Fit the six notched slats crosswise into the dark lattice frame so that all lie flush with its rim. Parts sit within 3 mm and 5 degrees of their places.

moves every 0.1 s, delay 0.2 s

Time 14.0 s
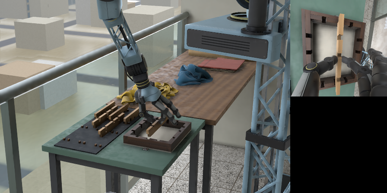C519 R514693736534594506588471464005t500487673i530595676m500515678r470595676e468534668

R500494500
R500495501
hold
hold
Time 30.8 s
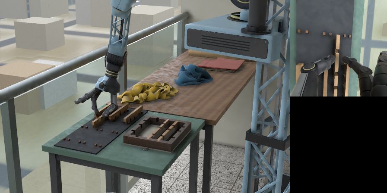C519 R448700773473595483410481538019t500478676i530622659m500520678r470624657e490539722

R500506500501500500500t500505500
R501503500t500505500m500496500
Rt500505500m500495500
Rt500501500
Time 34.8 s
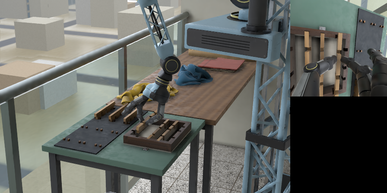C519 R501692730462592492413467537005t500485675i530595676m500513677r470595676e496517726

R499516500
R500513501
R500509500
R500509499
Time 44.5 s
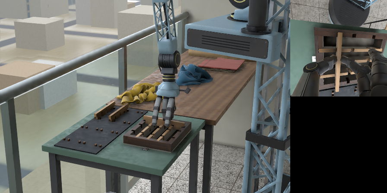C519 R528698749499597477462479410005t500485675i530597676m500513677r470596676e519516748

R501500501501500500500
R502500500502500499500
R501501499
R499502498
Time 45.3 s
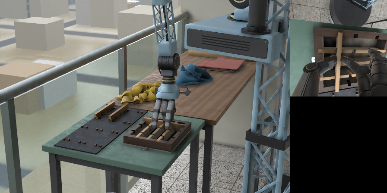C519 R528700749500598479462481410005t500485675i530597676m500513677r470596676e519518748

R500506500
R500505500501500500500
R500503500
hold
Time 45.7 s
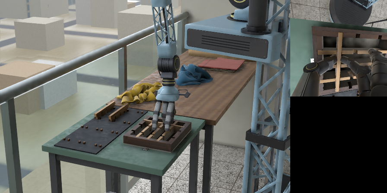C519 R527703749500598479462481410005t500485675i530597676m500513677r470596676e519520748

hold
R500501500t500513494m500479490
R500500500t500499500m500499500
Rm500501500
R500499500
Rt500499500
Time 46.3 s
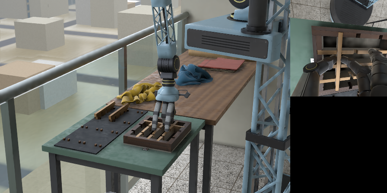C519 R527702749500598480462481409009t500483675i530597676m500515678r470596676e519520748

R500498499m500500499
R500496499t500498499m500501499
R500493500t500498499
R501488500m500501500
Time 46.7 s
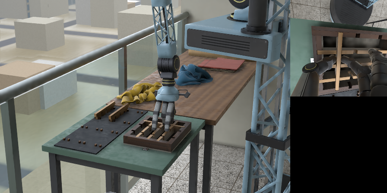C519 R527702749500598480462481409011t500482675i530597676m500516677r470596676e519519748

R499484501500501500500t500497500i500506497m500502500r500507497e500486497
R492485506500506500500t500497501i500515491m500503501r500516491e497487495
R484489512500512500500i500516490r500519489
R474491519499519500500t500498501i500515490m500502501r500516489
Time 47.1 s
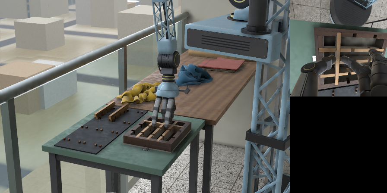C519 R526696750499598480459481411015t500479675i530603673m500518677r470602673e519514747

R466490525499525500500i500514489r500514489
R461491528499529500500i500511491r500510492
R459494530500530500500m500501500e483506487
R458497531500531500500e487507490
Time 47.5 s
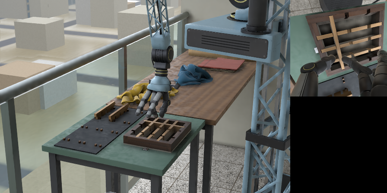C519 R512692759493598480430481431018t500478676i530621660m500520678r470621660e510513740

R458498531500531501500r500501499e488509491
R458499530500531501500i500501499e488511491
R458500530500531501500e488513491
R459501531500532501500
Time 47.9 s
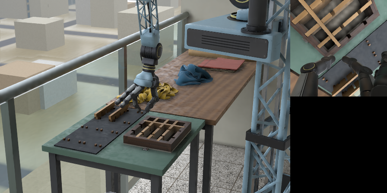C519 R494691773485598485407481470019t500478676i530624657m500520678r470624657e503518735

R458503530500531502500
R460506529501529501500
R464509526501527501500
R471509520501522501500
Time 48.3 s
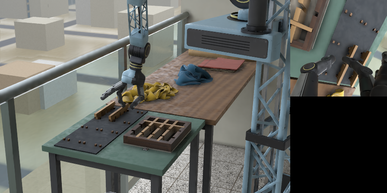C519 R474692787479598493404481520019t500478676i530625657m500521678r470625657e497526729

R480508515501516501500
R490505508501508501500
hold
R501500501501500501500
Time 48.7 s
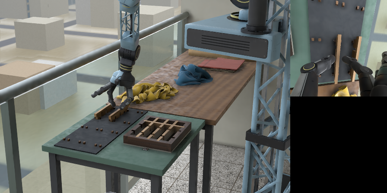C519 R466695792478597498410480538019t500478676i530625657m500521678r470625657e494534726

hold
R500501500
R500506500500500499500
R500512500
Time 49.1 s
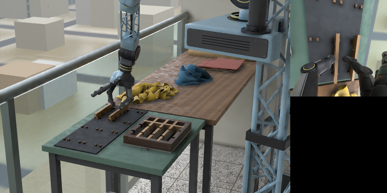C519 R466695792477597498410479538019t500478676i530625657m500521678r470625657e494533727

R500515500
R500514501t500501500m500499500
R501511500t500504500m500495500
R500506500
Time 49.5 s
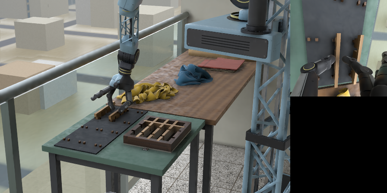C519 R466701792478598498410480538019t500478676i530625657m500520678r470625657e494539727

R500503500t500504500m500495500
Rt500504500m500495500
Rt500504500m500495500
R500499500t500504499i500500501m500493498r500499501
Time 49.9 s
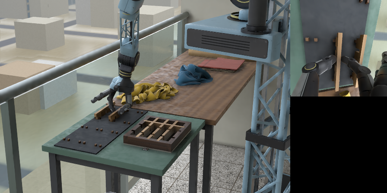C519 R466702792478597498410480538010t500482676i530625657m500515678r470625657e494541727

R500496500t500513494i500495505m500478489r500494505e500493501
R500491500t500523488i500493506m500465479r500493506e500489501
R500483500501500499500t500526486i500491508m500462476r500492506
R500477500t500527486i500492507m500462477r500492506
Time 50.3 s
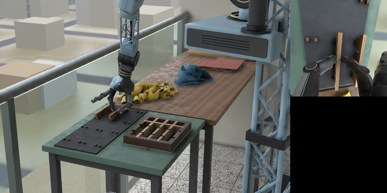C519 R466701792478597499410480538006t500484675i530621660m500513677r470620661e495539727

R499476499t500526487i500492506r500492506
R500479500i500493505r500492505
R501488501i500495504r500492505
Rr500492505
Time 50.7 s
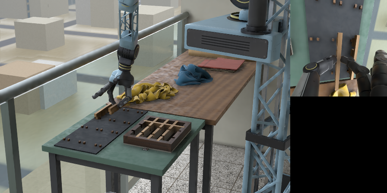C519 R466691792478598500410480538005t500484675i530608670m500512677r470609668e493530725

Rr500492505
Rr500492505
R501499498500501500500i500499500r500493504
R505497491500506500500
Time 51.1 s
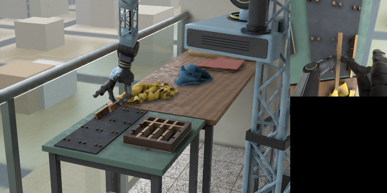C519 R466690792479598499410480538005t500484675i530608670m500512677r470601673e493530725

R509495483500511500500i500497501
R514494474501517500500i500494503e499473494
R518493466501521500500i500493504
R521494460500524499500i500493504
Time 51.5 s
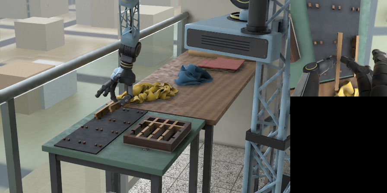C519 R471689784479598504419480555005t500484675i530603672m500512677r470597676e492523723

R522496458499526499500
R522498458499526499500
R522499460499524499500
R521499460499524499500e480494468
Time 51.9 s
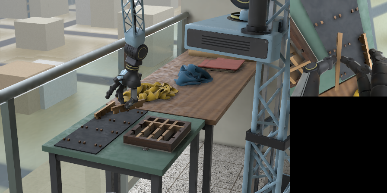C519 R479687769482598511442480579005t500484675i530598675m500512677r470597676e492511719

R522500457499526499500
R522501456500527499500
R523501458500527499500
R523502458500527499500e483502466
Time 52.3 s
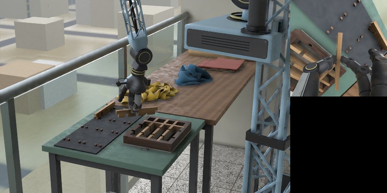C519 R489687751487598516476481595005t500484675i530598675m500512677r470597676e483510704

R522504457499527499500e485503468
R521506458499526499500e488505473
R520506462500524499500
R517506469500520499500
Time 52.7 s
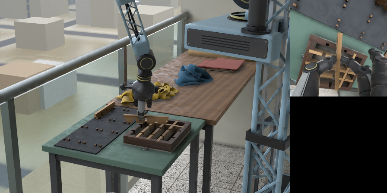C519 R499688733495598519516482597005t500484675i530598675m500512677r470597676e477511690

R512506476499515500500
R507504486499509500500
R503501495
hold
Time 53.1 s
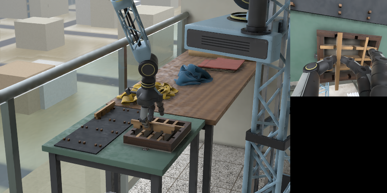C519 R505691722500598519538482591005t500484675i530598675m500512677r470597676e474513685

R500500500
hold
R499503500
R498508499499500499500
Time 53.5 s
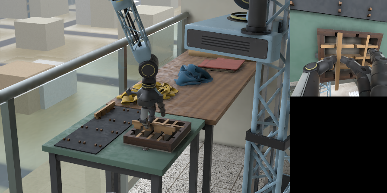C519 R505691722500598519538482591005t500484675i530598675m500512677r470597676e474513685

R499513499
R500516500501500499500
R501515500
R501511500
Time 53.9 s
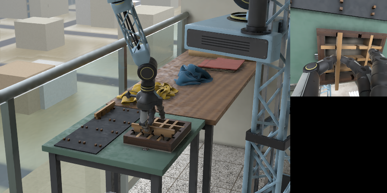C519 R504696722502598519538482591005t500484675i530598675m500512677r470597676e474518686

R500506500
R500503498
R498501498
R498501500499499501500
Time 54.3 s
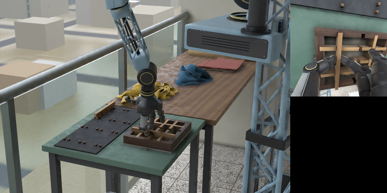C519 R504699722502598519538482591005t500484675i530598675m500512677r470597676e473522685

R498501502498499501500
R500501502e502500506
R500502501
R500504500
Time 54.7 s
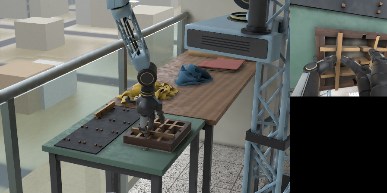C519 R504700722501598518538483591005t500484675i530598675m500513677r470597676e473522687

R501505500
R501506500501500500500
R500506500502500499500
R500505500502500499500
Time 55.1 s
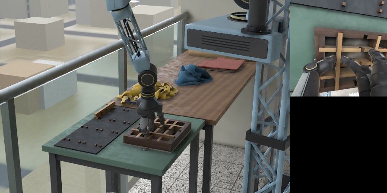C519 R504702722501598518538483591005t500484675i530598675m500513677r470597676e473524686

R500503500
R500502500501500500500
hold
hold
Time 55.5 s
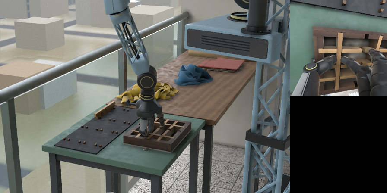C519 R504703722502598520538481591005t500485675i530598675m500513677r470597676e472526683

Rt500517492m500474487
R500501500t500504499m500493498
R500500500t500499500m500500501
Rm500500499
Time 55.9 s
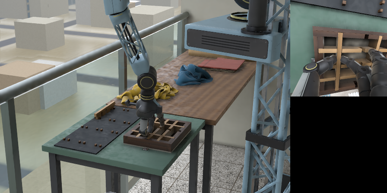C519 R504703722502598520538481591006t500484675i530598675m500513677r470597676e471526682

R500500500t500499499m500500499
R501498500m500500499
R501496500t500498500m500501500
R500493500t500498500
R500488500m500501499
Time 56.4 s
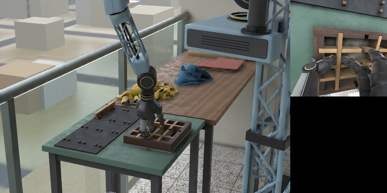C519 R504702722502598520538480591010t500482675i530598675m500516678r470597676e472526682

R499484501500501500500i500502499m500501500r500502499
R495486508499504500500t500498500i500514492m500503500r500514492
R491491517499509500500t500498501i500516490m500504501r500520487
R485493527499514500500t500498501i500515490r500520487
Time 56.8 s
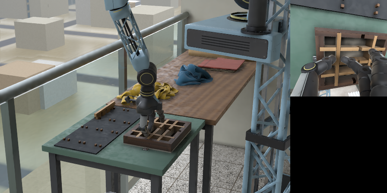C519 R504697722502598520539480590013t500480675i530599675m500517677r470598675e473519685

R480492533498517500500t500498501i500513490r500514490
R476491538498519501500i500511491r500509493
R475493542499521501500i500509493r500505496
R474495543499522501500
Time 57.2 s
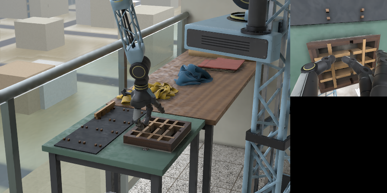C519 R497693734506598518557482580018t500478676i530618663m500520678r470621660e481512702

R474496542498522502500r500502498
R475497542498521502500e523503536
R476498543499521502500r500502498e519508530
R475499542499522502500r500503497e516511525
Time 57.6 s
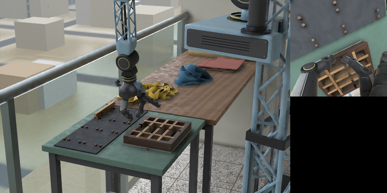C519 R485691752510599513581484557019t500478676i530625657m500520678r470623659e491511717

R474499542499522502500e513515521
R474499542500521502500e510518517
R475500542500521502500
R474500542500521502500
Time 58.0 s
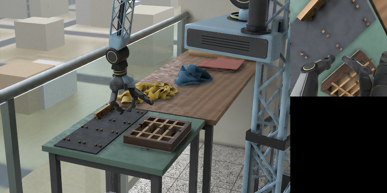C519 R474691770511599509595487528019t500478676i530625657m500520678r470622659e496518727

R475501542500521502500
R475503542500521502500
R475505542501521503500
R477506538501519502500
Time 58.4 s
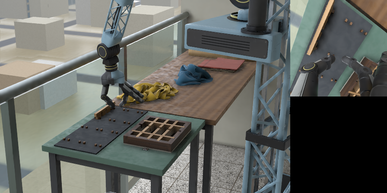C519 R463691789512599504599488496019t500478676i530625657m500520678r470622659e498532732

R479507534501517502500
R483507528501514502500
R487506522501511502500
R492504513501506502500
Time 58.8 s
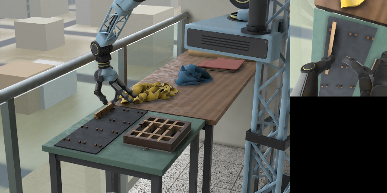C519 R453694805511599501594491466019t500478676i530625657m500520678r470622659e502552734

R497502505501502501500
hold
hold
R502505502501500501500
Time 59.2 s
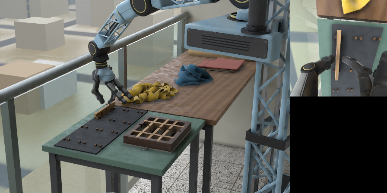C519 R451695809510600501592492461019t500478676i530625657m500520678r470622659e504559735

R503511503
R502515503
R500515501t500502500m500498500r500503498
R500512499t500505500m500495500
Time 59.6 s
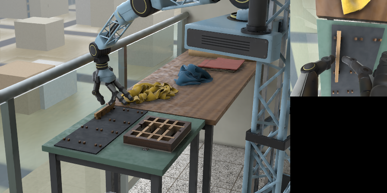C519 R451698810509600502592493461019t500478676i530625657m500520678r470622659e505563735

R500506500
R500502501t500505500m500495500
Rt500505500m500495500
Rt500501500m500499500
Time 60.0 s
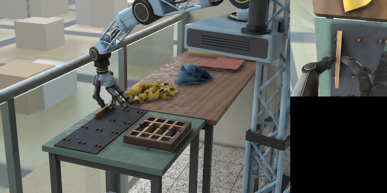C519 R451702810509600502592493461010t500482676i530625657m500516678r470624657e506568735

Rt500510496i500498501m500485493r500497503
R500496499t500519490i500495504m500470483r500493506
R500491500t500527485i500493506m500460475r500493506
R499482500499500501500t500526486i500492506m500461477r500492506
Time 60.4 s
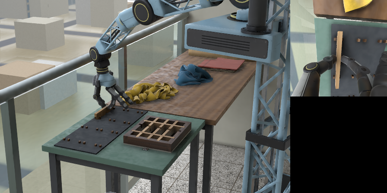C519 R452702810509600502592493461007t500484676i530623659m500514678r470623658e506567735

R501478499i500492506r500492506
R500475501i500492506r500492506
R500479500i500492505r500492505
R500488500i500492505r500492505
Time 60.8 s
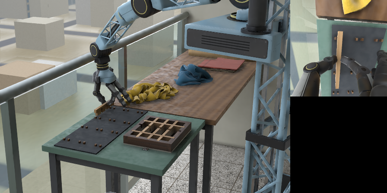C519 R451695810508600501592494461005t500485675i530614666m500513677r470614666e504556736

R501496500i500492505r500492505
Ri500492505r500492505
Ri500492504r500492504
R501499499
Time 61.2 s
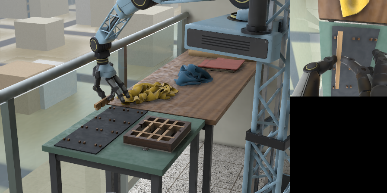C519 R451690810508600501592493461005t500485675i530605672m500513677r470604672e503552736

R506498493500496500500
R512496486500491500500i500496501r500496501e497469501
R519494477500485499500
R525493471499482499500
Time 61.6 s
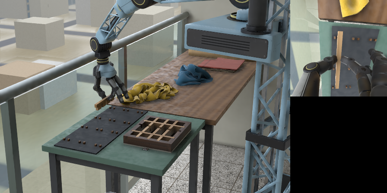C519 R453690808508600502593493465005t500485675i530597675m500513677r470597675e503545736

R529493466499479499500
R532495463500477498500
R533496462500476498500e503460497
R533498461499476498500
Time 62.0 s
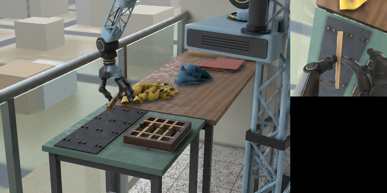C519 R466687793508600505600492497005t500485675i530594676m500513677r470594676e502525734

R533499462499476498500
R533500462500476498500
R532499462500476499500
R533500462500477498500
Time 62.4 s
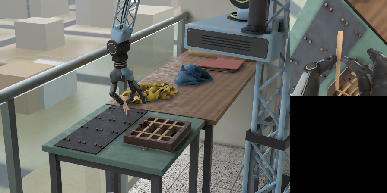C519 R479687779508599507595490529005t500485675i530594676m500513677r470594676e503512733

R533501462500477498500
R532501462500476498500
R533502462500476498500
R533504463500477499500
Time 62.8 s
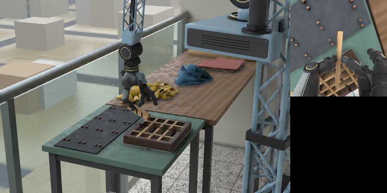C519 R494687760506599511575488565005t500485675i530594676m500513677r470594676e500506728

R531505464500478499500
R528506467500480499500e478508475
R523506474501483499500e478511475
R517505480500488499500e483511480
